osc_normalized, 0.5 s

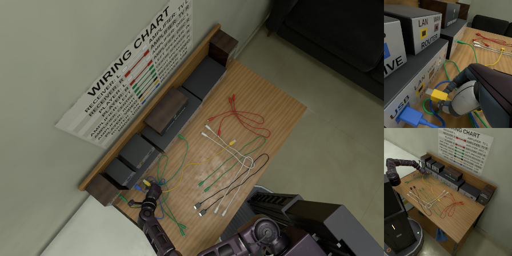R 343 -577 41, 12 -49 -86, -97 -24 0, 5, tips 13 27 104, 14 51 106, 6 38 53, -9 36 47, -19 35 42. Base. Camera 183 -435 1240, -15 -19 -97, -79 61 0

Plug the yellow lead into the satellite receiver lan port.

[0.021, -0.058, -0.008, 0.000, 0.021, 0.062, 1.00, 0.000, 0.000, 0.000, -0.002, 0.006, 0.000, 0.000, 0.000, 0.000, 0.001, -0.001, 0.008, 0.005, 0.000, 0.006, 0.000, 0.000, 0.000]
